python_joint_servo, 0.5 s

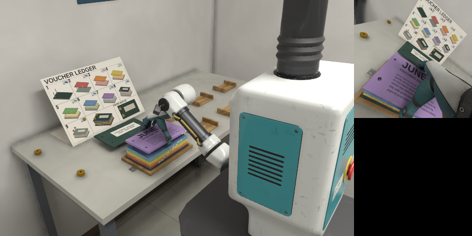R joints 25 1 102 3 -84 3, 560 -224 81, 5 6 -100, 100 -1 5, 96, tips 15 -22 118, 21 115 119, 5 114 122, -12 114 118, -28 104 103. Torso joints 333. Base. Camera -139 452 651, 59 -67 -45, -76 -65 -2
arm.servo_j([0.434, 0.017, 1.779, 0.059, -1.470, 0.046])
arm.gripper.move(0.096)
arm.move_thumb(0.015, -0.022, 0.118)
arm.move_index(0.021, 0.115, 0.119)
arm.move_middle(0.005, 0.114, 0.122)
arm.move_ring(-0.012, 0.114, 0.118)
arm.move_little(-0.028, 0.104, 0.103)
torso.move(0.333)
base.move(0.000, 0.000, 0.000)

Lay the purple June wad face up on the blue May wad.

arm.servo_j([0.435, 0.017, 1.777, 0.060, -1.468, 0.046])
arm.move_thumb(0.013, -0.001, 0.124)
arm.move_index(0.021, 0.095, 0.125)
arm.move_middle(0.005, 0.104, 0.124)
arm.move_ring(-0.012, 0.108, 0.120)
arm.move_little(-0.028, 0.104, 0.102)
